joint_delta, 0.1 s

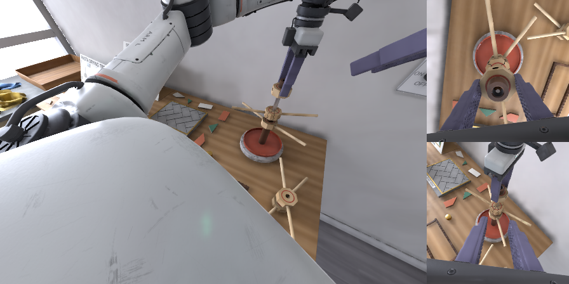R joints 102 15 -65 83 96 -74 5, 509 112 451, 26 65 -71, 93 -38 0, 37. L joints 109 32 -97 57 -78 102 -22, 582 289 310, 0 0 -100, -73 -69 0, 57. Torso joints 391. Base. Head 53 49. Camera 117 62 558, 40 53 -75, 80 -61 0

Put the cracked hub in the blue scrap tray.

L469519496537490464515490 B500500500
